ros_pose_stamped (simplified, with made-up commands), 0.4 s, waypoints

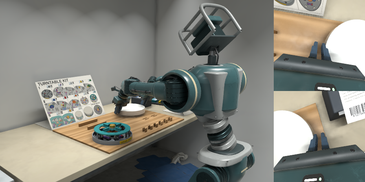R 697 -217 45, 44 1 -90, 3 -100 0, 13. L 690 23 46, 44 2 -90, 3 -100 -1, 14. Base. Camera -618 1082 531, 71 -67 -20, -69 -73 1
right_pose: {position: {x: 0.6973, y: -0.2175, z: 0.0455}, orientation: {x: -0.974, y: -0.014, z: -0.228, w: 0.002}}
right_gripper: {position: 0.0130}
left_pose: {position: {x: 0.6902, y: 0.0232, z: 0.0462}, orientation: {x: -0.974, y: -0.014, z: -0.228, w: 0.006}}
left_gripper: {position: 0.0137}
base: {forward: 0.0000, left: 0.0000, turn_left: 0.000}

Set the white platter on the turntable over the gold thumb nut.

right_pose: {position: {x: 0.6959, y: -0.2104, z: 0.0645}, orientation: {x: -0.974, y: -0.017, z: -0.228, w: 0.005}}
right_gripper: {position: 0.0137}
left_pose: {position: {x: 0.6877, y: 0.0217, z: 0.0652}, orientation: {x: -0.974, y: -0.012, z: -0.228, w: 0.003}}
left_gripper: {position: 0.0144}
base: {forward: 0.0001, left: 0.0000, turn_left: 0.000}
